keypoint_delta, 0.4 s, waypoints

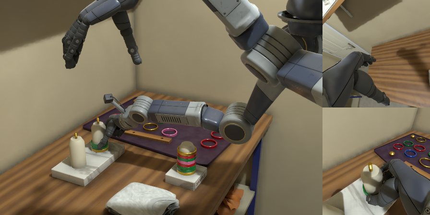R -212 655 1235, -61 79 -7, -11 0 99, 37, tips 16 10 124, 15 79 125, 6 44 65, -10 42 58, -22 41 53. L -105 213 718, 0 100 0, 100 0 1, 96, tips 15 12 123, 21 -106 124, 4 -106 125, -13 -107 122, -28 -104 102. Base. Camera 721, 0 40 92, 100 1 0

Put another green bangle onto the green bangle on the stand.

R500501500501499495499499505t501496500i500504500m500500500r500500500l500500500 L500500500 B500500500
